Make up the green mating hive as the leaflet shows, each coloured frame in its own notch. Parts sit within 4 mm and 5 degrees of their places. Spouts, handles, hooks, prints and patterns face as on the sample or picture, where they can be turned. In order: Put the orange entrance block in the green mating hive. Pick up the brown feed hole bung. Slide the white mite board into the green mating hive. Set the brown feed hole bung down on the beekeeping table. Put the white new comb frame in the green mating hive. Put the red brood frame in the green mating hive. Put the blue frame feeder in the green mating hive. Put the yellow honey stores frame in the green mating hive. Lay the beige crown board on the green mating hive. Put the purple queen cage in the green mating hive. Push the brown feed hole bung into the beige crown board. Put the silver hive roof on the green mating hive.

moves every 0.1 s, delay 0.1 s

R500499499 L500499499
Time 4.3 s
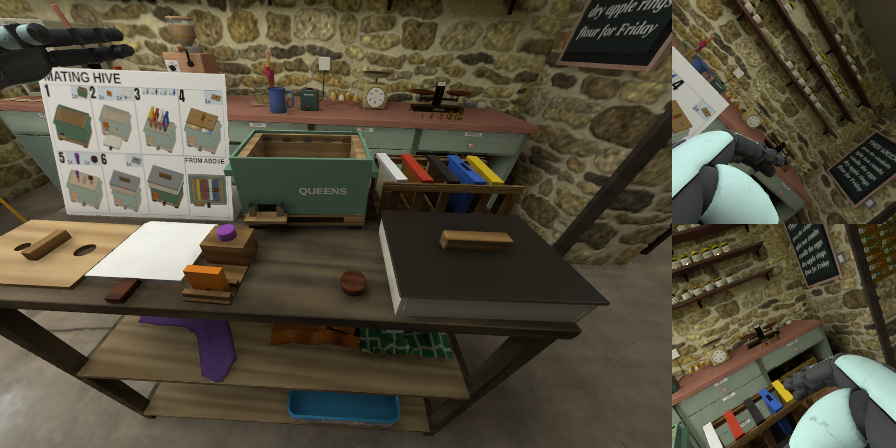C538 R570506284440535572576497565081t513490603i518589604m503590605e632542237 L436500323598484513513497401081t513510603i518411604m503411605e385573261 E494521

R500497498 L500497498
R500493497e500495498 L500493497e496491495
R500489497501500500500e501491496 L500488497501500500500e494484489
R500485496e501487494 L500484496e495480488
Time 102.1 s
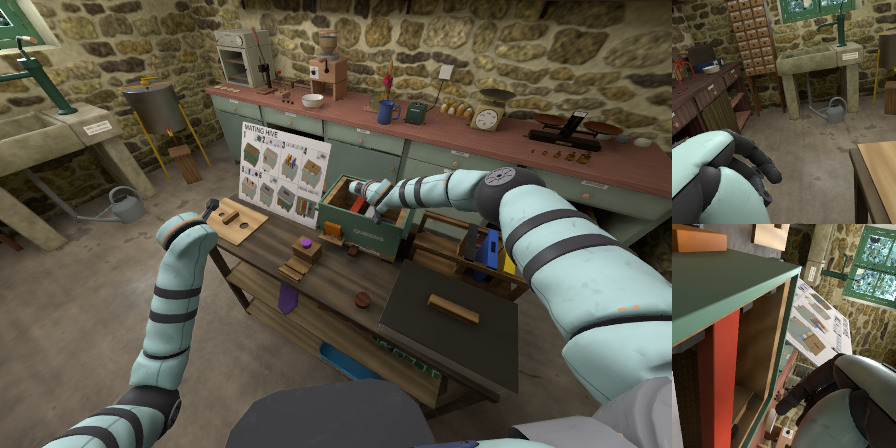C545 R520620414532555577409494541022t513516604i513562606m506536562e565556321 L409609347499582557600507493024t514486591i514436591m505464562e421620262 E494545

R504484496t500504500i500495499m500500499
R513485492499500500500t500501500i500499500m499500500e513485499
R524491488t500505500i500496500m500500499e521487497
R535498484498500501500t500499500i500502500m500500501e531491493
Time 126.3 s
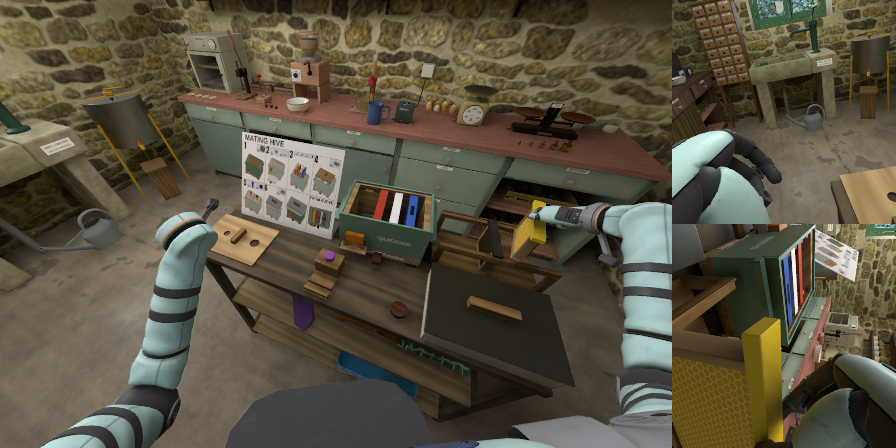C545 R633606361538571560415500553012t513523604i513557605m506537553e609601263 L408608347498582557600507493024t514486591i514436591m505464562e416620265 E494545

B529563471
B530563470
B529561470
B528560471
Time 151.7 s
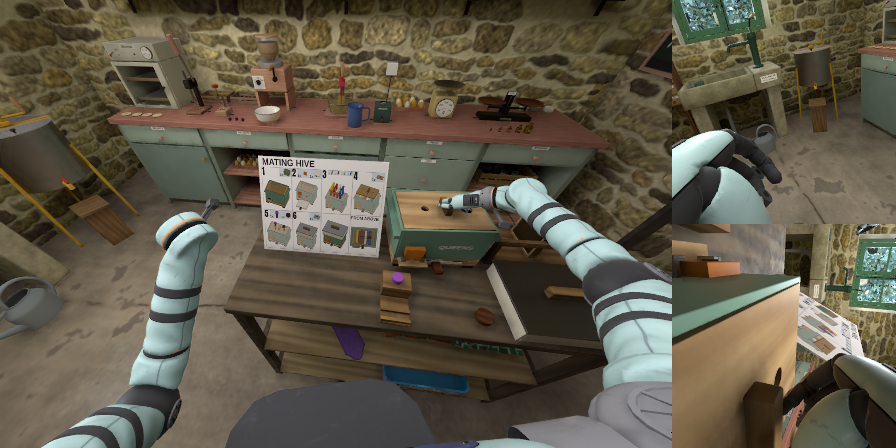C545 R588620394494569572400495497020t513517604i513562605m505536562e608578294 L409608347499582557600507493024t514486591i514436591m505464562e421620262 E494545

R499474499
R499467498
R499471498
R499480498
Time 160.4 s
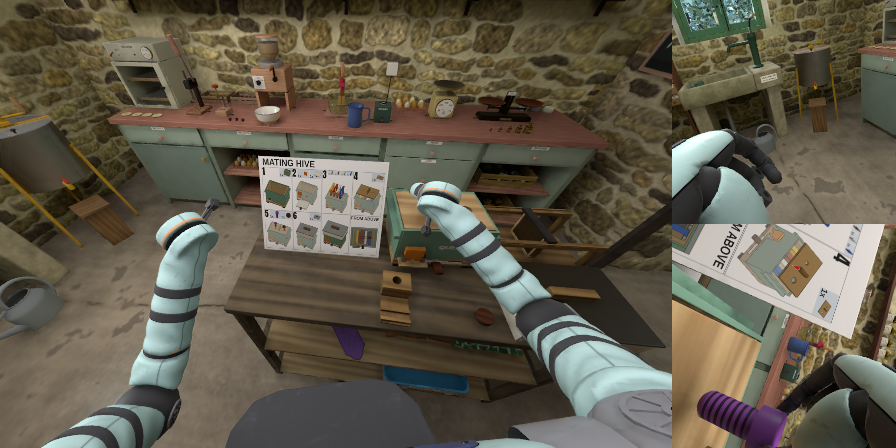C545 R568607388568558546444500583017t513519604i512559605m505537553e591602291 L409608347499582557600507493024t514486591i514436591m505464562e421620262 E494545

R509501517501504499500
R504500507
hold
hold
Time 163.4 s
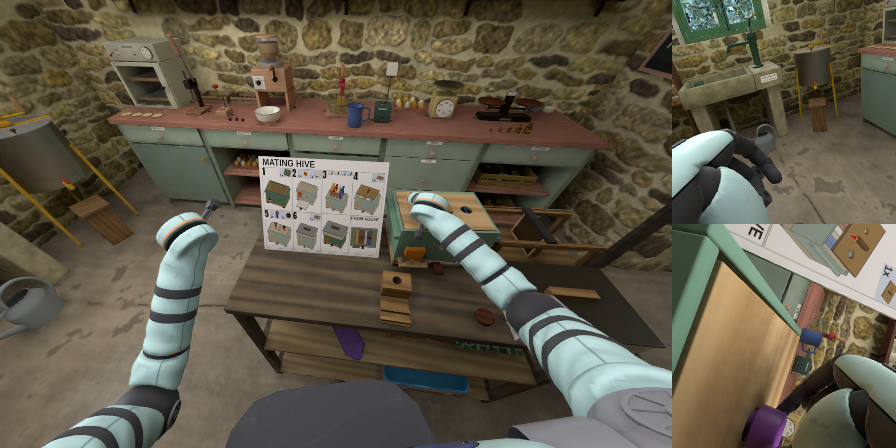C545 R571623395569558543447501585017t513519604i512559605m505537553e588602293 L409609347499582557600507493024t514486591i514436591m505464562e421620262 E494545

R500500499
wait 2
Rt501514497i502487497
Rt501500500i500499500
R500498499t500499500i500501500
Rt500499500i500501500
Rt500499500i500502500
Rt500498500i500502500
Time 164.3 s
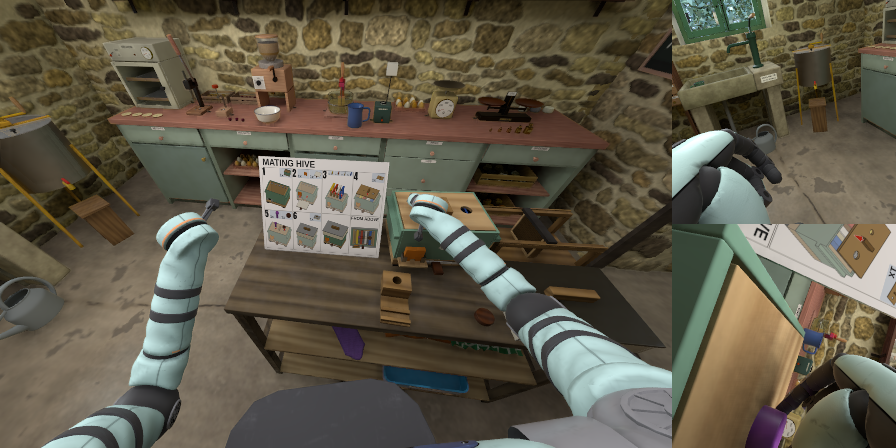C545 R571623396569558543447501585021t512516604i512561605m505537553e588602293 L409609347499582557600507493024t514486591i514436591m505464562e421620262 E494545

Rt500491500i500509500m500499503
Rt500493500i500507500m500499506
Rm500499506
Rm500500505
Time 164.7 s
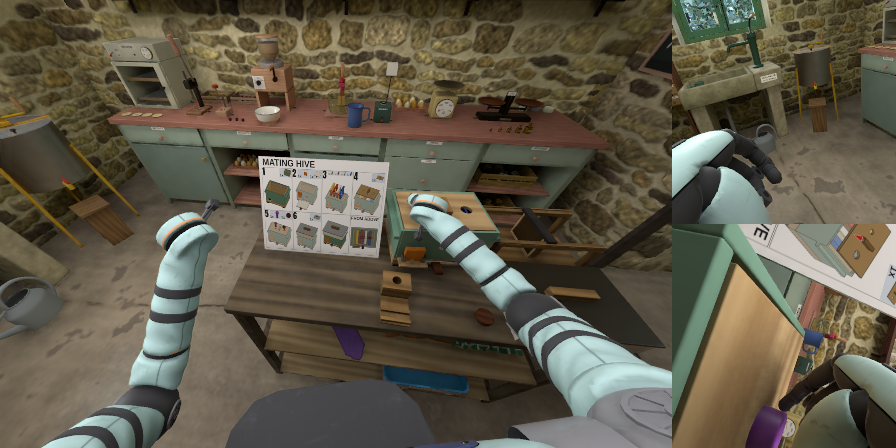C545 R571623396569558543447501585031t512509605i512569605m505536558e588602293 L409609347499582557600507493024t514486591i514436591m505464562e421620262 E494545

Rm500500503
Rt501500500m500501502
R499495499
R499490498m500500501
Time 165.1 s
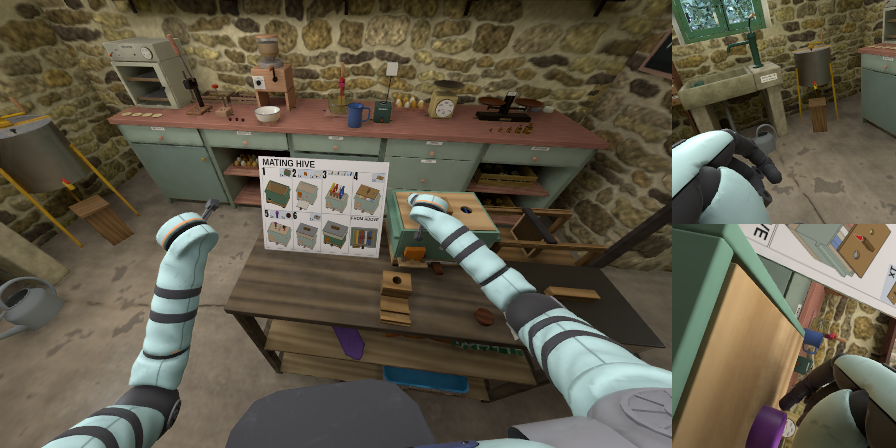C545 R571623396569558543447501585032t513509604i512569605m505537562e588602293 L409609347499582557600507493024t514486591i514436591m505464562e421620262 E494545

R500484498
R500477499
R500476499
R500481499
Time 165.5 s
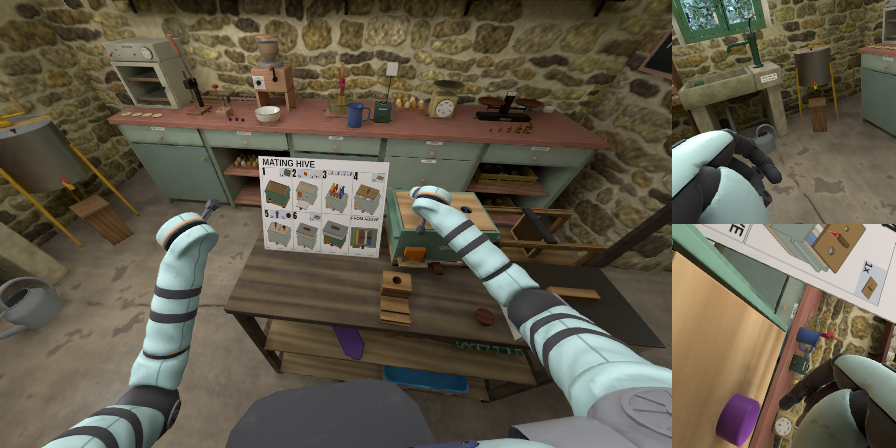C545 R571615395569558543447501585032t513509604i512569605m505536562e589600295 L409609347499582557600507493024t514486591i514436591m505464562e421620262 E494545

R499488499
hold
R500498499
hold
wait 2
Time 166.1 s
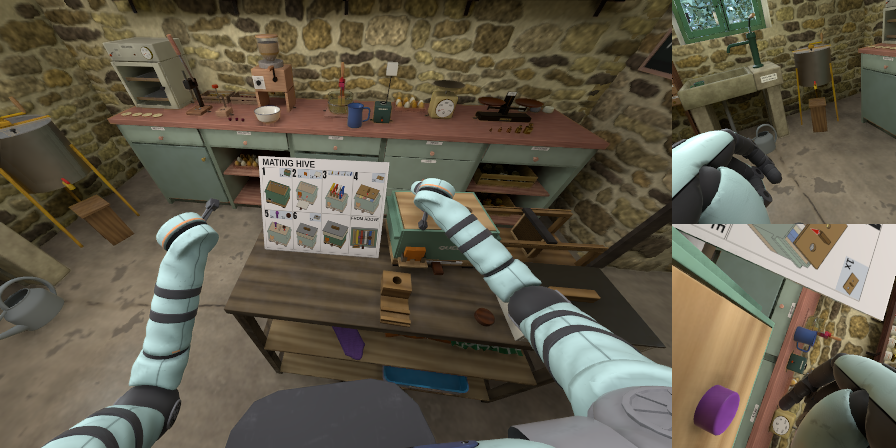C545 R571612395569558543447501585032t513509604i512569605m505536562e589599295 L409609347499582557600507493024t514486591i514436591m505464562e421620262 E494545

R502500493t500498500i501503500
R506502485t500492500i501509500
R512504475t500491500i500510500
R517506466i500507500
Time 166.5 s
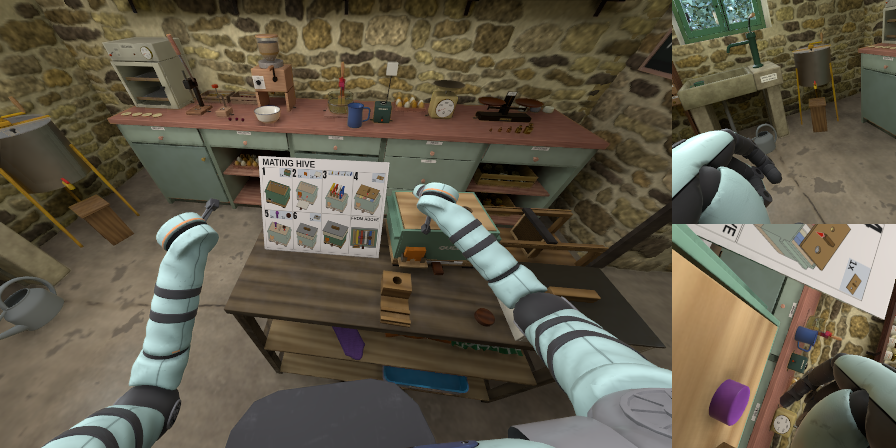C545 R573613391569558543447501585038t513505605i513575605m505536562e591601293 L409609347499582557600507493024t514486591i514436591m505464562e421620262 E494545

R519508460
R521510457
R522510456t500499500e527504459
R522510456e526500458
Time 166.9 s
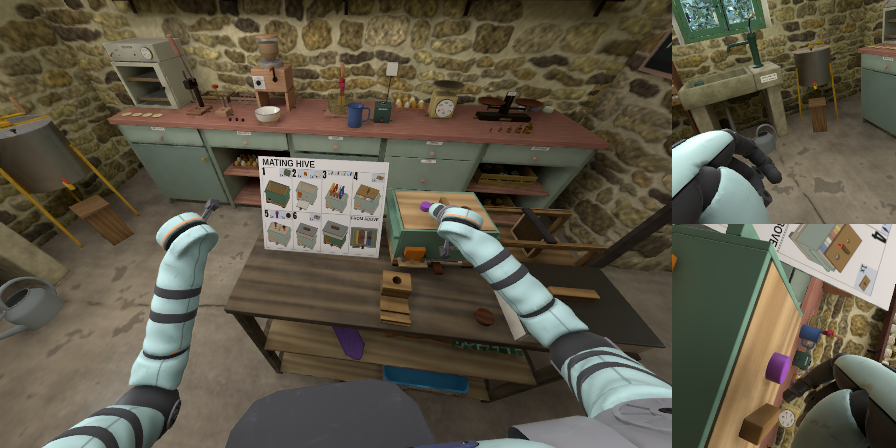C545 R583618372569558543447500585046t513500604i513579605m505536562e604605273 L409608347499582557600507493024t514486591i514436591m505464562e421620262 E494545

R521511456e523498456
R521510456
R521510455
R521511456501501500500
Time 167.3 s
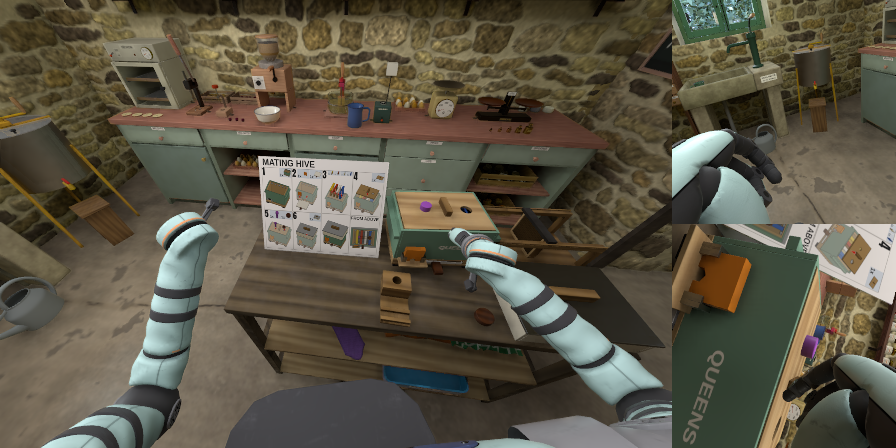C545 R593623352569558543447501585047t513499604i513579605m505536562e614603252 L409609347499582557600507493024t514486591i514436591m505464562e421620262 E494545

R521512457
R521514457
R520519460
R518525463
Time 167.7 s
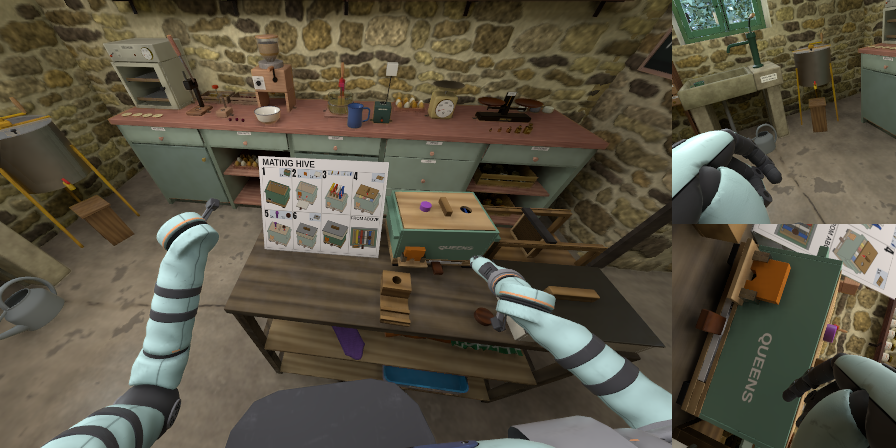C545 R601629336569558544447500585047t513499604i513579605m505536562e618599236 L409609347499582557600507493024t514486591i514436591m505464562e421620262 E494545

R514533469
R511539476e488506475
R507540485e486511485
R503537492e484516493
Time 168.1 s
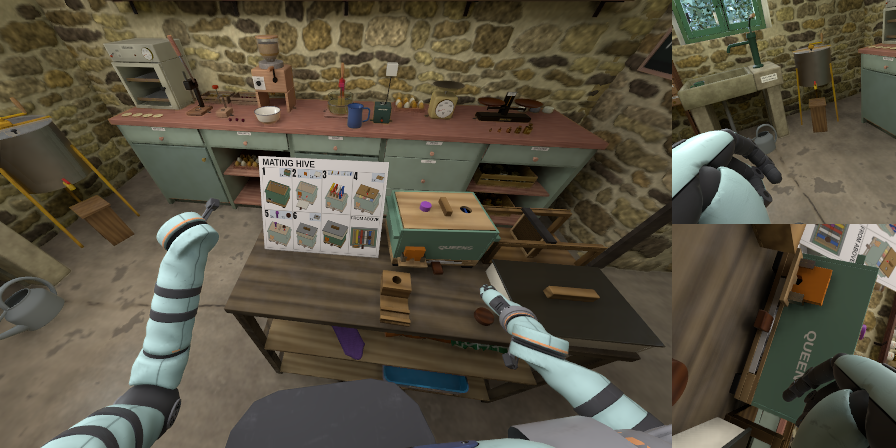C545 R608645324569558543447500585047t513499604i513579605m505536562e615598221 L409608347499582557600507493024t514486591i514436591m505464562e421620263 E494545

R500528497e487514497
R499518499
R499508499
hold
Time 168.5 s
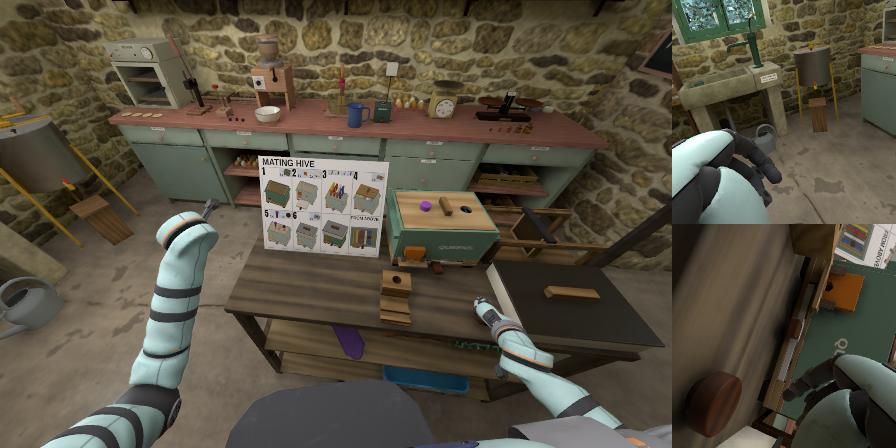C545 R608657323569558543447500585047t513499604i513579605m505536562e609604218 L409608347499582557600507493024t514486591i514436591m505464562e421620263 E494545

hold
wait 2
R500498500
R500497501
hold
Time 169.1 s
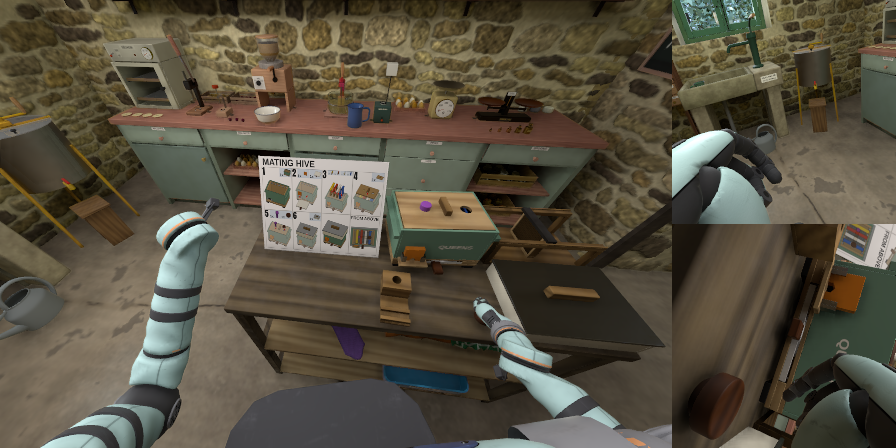C545 R608657323569558543447500585047t513499604i513579605m505536562e609604219 L409608347499582557600507493024t514486591i514436591m505464562e421620263 E494545

hold
hold
R499504499
R499511499
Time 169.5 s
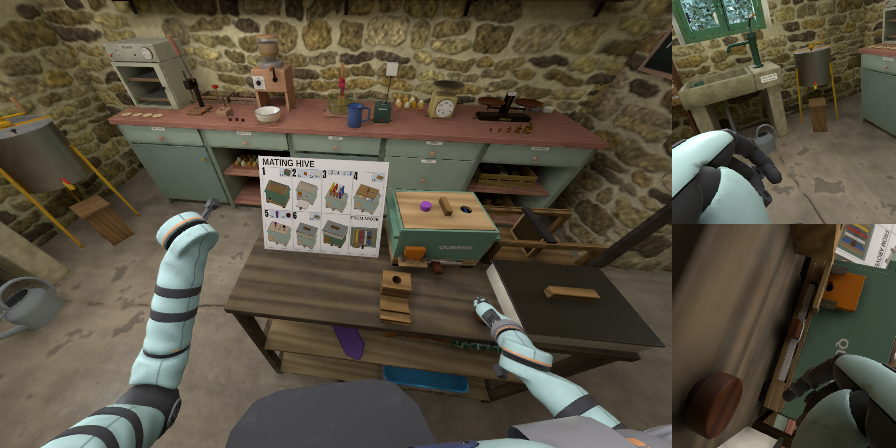C545 R608657323569558543447500585047t513499604i513579605m505536562e609604219 L409608347499582557600507493024t514486591i514436591m505464562e421620263 E494545

R498518499
R498522499500499499500
R498518499
R498511499
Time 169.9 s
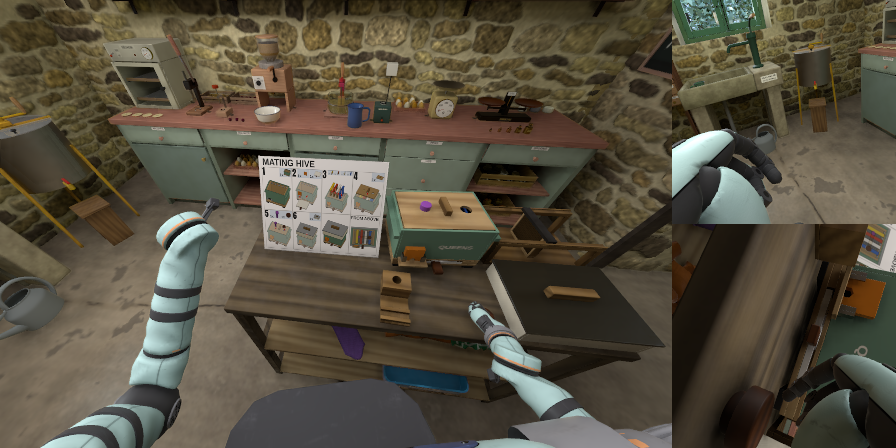C545 R608666323570557544447500584047t513499604i513579605m505536562e603610219 L409608347499582557600507493024t514486591i514436591m505464562e421620263 E494545

R499505499
hold
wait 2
Rt500505500i500496500
hold
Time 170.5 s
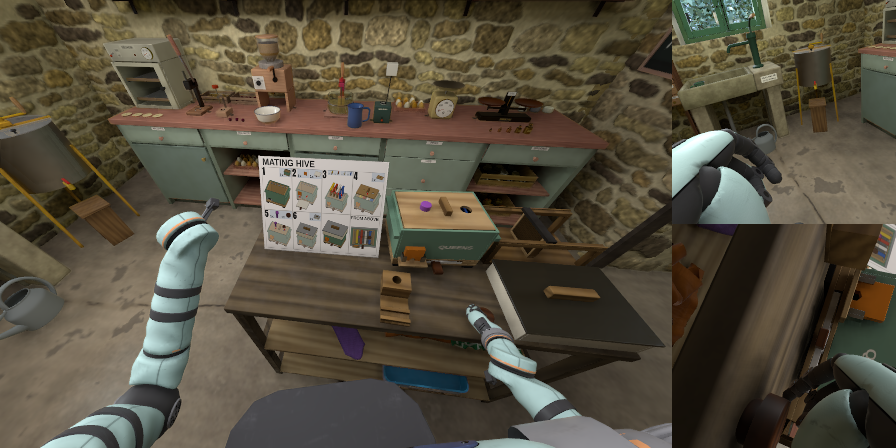C545 R608668323569557544446500584045t513500605i513578605m505536562e602611219 L409608347499582557600507493024t514486591i514436591m505464562e421620263 E494545

Ri500496500
Rt500504500i500496500
Rt500504500i500496500
Rt500504500i500495500
Rt500504500i500495500
Rt500503500i500495500
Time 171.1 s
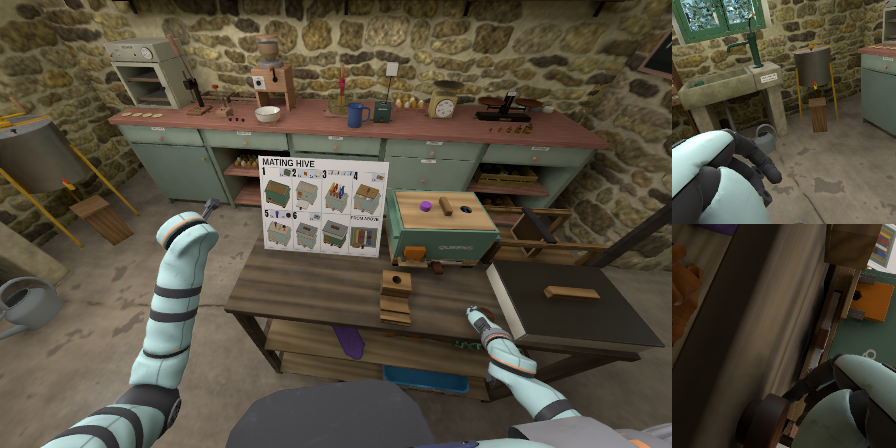C545 R608668323569557544446500584034t513507604i513571605m505536562e602611219 L409608347499582557600507493024t514486591i514436591m505464562e421620263 E494545

Rt500503500i500495500
Rt500504500i500495500
hold
Rt501512499i501489499m500500498
Rt502520497i502482496m500500497
Rt502521497i502481496
Rt501522496i502479495m500500497
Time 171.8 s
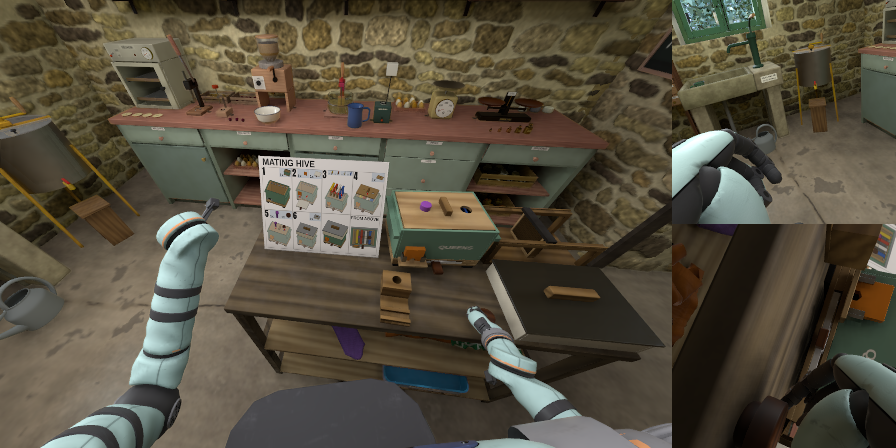C545 R608668323569557544446500584029t513510604i513566605m505536561e602611219 L409608347499582557600507493024t514486591i514436591m505464562e421620263 E494545

hold
Rm500500497
Rt502522496
hold
R499494500m500500498
R500487500
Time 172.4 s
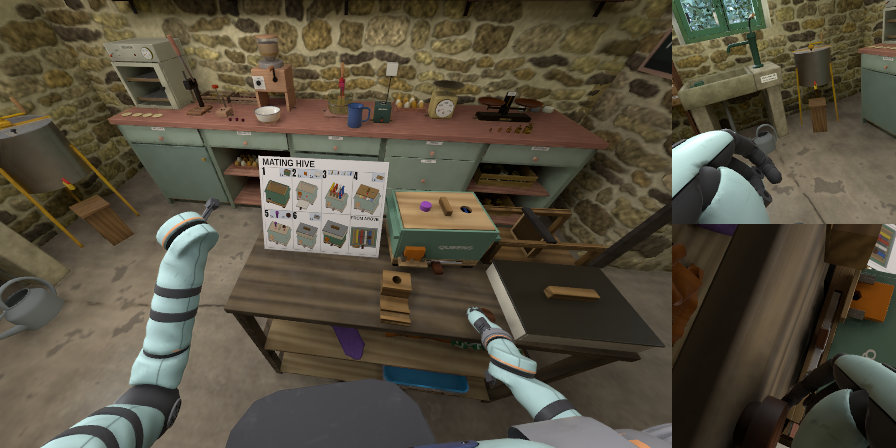C545 R607668323569557544447500584028t513511605i513565605m505536556e603610219 L409608347499582557600507493024t514486591i514436591m505464562e421620263 E494545

R500477499
R500464499m500501498
R499455501
R499451504500501500500e524476505
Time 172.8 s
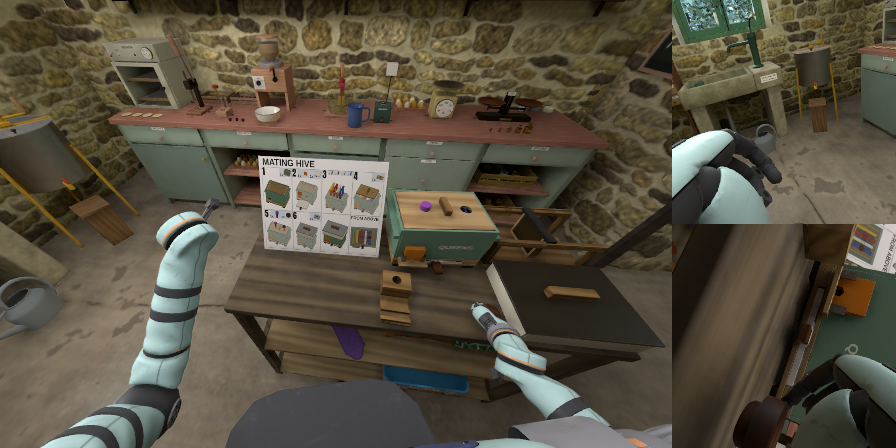C545 R608658323569557544446500584028t513511605i513565605m505537554e608605218 L409608347499582557600507493024t514486591i514436591m505464562e421620263 E494545

R499450510500502500500
R499451517501502500500
R499455526501503500500
R498460533500505499500
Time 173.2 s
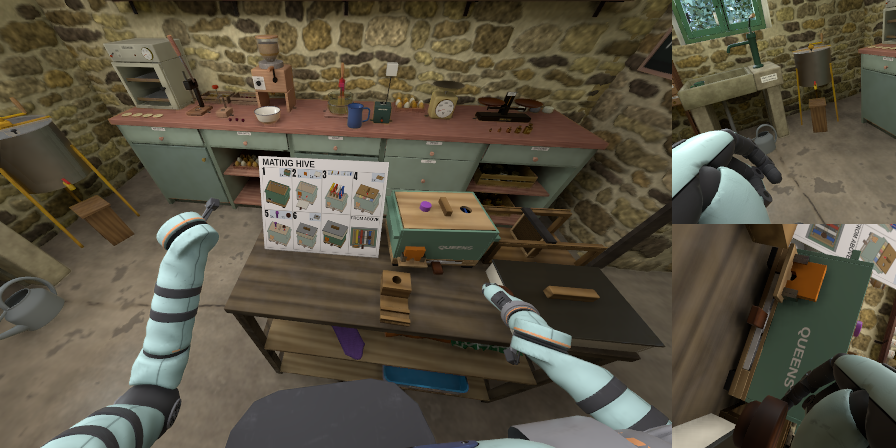C545 R607635329570557542449500586029t513511605i513565605m505537553e618596227 L409608347499582557600507493024t514486591i514436591m505464562e421620263 E494545

R498466539500506499500
R498472544500506500500
R497478547500506500500
R497481548501506500500e488507554
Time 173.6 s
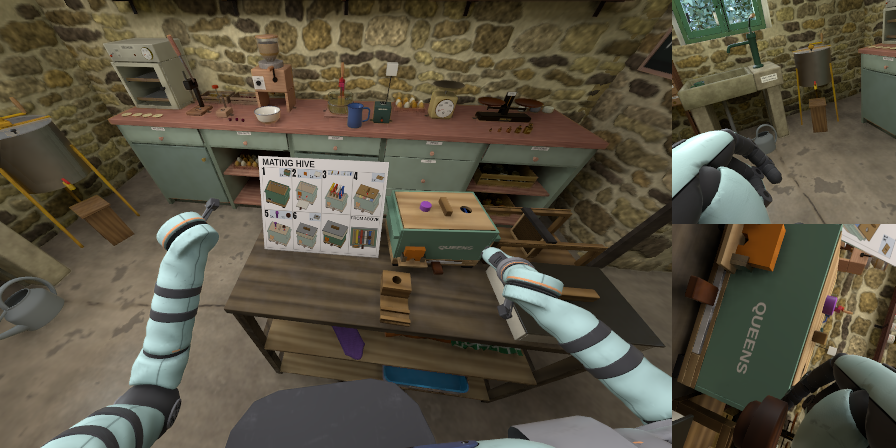C545 R607621347574557535457501590029t513511605i513565605m505538553e617600249 L409608347499582557600507493024t514486591i514436591m505464562e421620262 E494545

R497483548501506500500e485504554
R497484548500507500500e481502553
R497484548500507500500
R497483548501506500500
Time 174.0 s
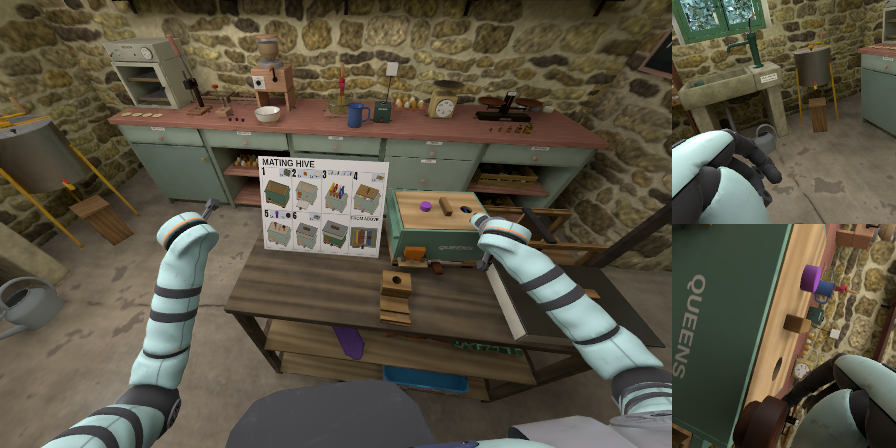C545 R606615369577557527467501594029t513511605i513565605m505538553e608601272 L409609347499582557600507493024t514486591i514436591m505464562e421620262 E494545

R497486547501506500500
R497489545501506500500
R498497538501505499500
R498511526500503499500
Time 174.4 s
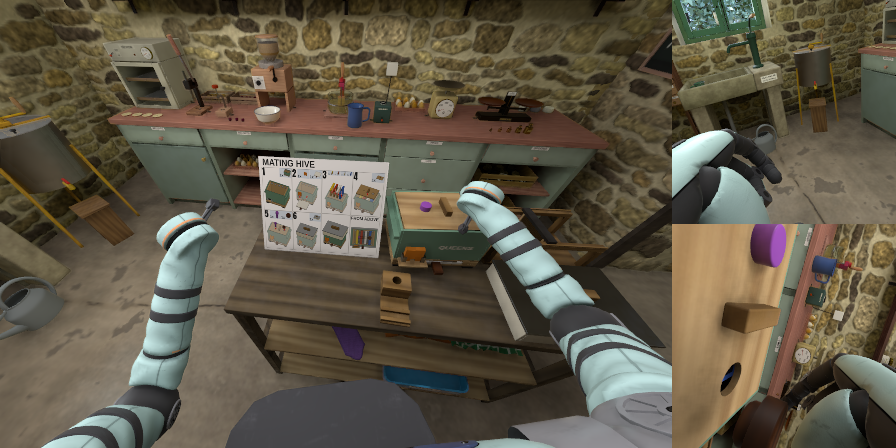C545 R605610387579557520475500597029t513511605i513565605m505538553e600598288 L409609347499582557600507493024t514486591i514436591m505464562e421620262 E494545

R499518514
R500518505501500500500
R500513500
R500505498
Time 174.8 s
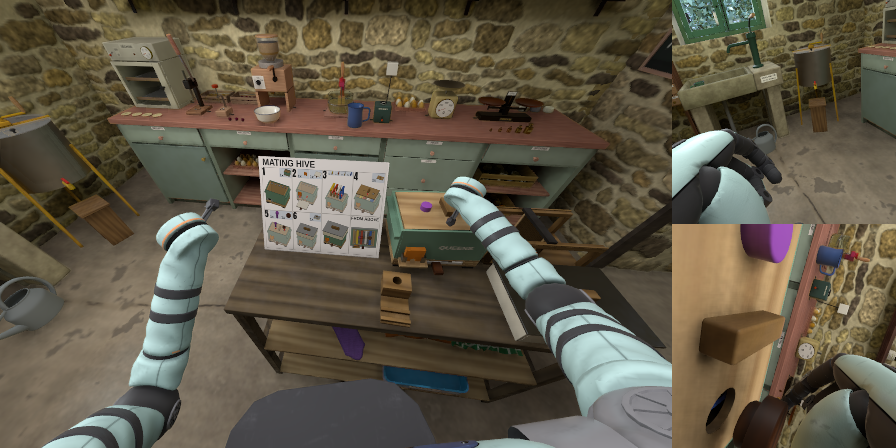C545 R605617395581557517478501598029t513511605i513565605m505538553e594596294 L409609347499582557600507493024t514486591i514436591m505464562e421620261 E494545

hold
hold
hold
hold
hold
